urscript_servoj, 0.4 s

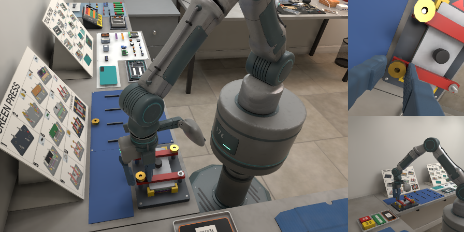R joints -13 34 100 2 47 -69, 567 128 61, -3 1 -100, -99 15 4, 33. Torso joints 106. Base. Camera 754 540 657, -41 -65 -64, -87 49 6
servoj([-0.2257, 0.5941, 1.7468, 0.0277, 0.8277, -1.2102])
rq_move(162)
set_torso([0.106])
set_base([0.000, 0.000, 0.0000])

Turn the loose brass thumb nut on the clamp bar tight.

servoj([-0.2176, 0.5904, 1.7535, -0.0240, 0.8288, -2.1211])
set_base([0.000, 0.000, 0.0001])
